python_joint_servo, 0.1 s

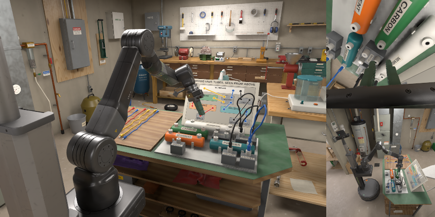R joints 6 49 66 -29 71 58, 642 -218 1032, -9 -45 -89, 78 53 -35, 21. Torso joints 496. Base. Camera -432 -467 1445, 86 37 -33, 39 -92 -2
arm.servo_j([0.100, 0.848, 1.151, -0.504, 1.235, 1.006])
arm.gripper.move(0.021)
torso.move(0.496)
base.move(0.000, 0.000, 0.000)

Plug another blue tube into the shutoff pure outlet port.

arm.servo_j([0.025, 0.842, 1.128, -0.387, 1.398, 0.859])
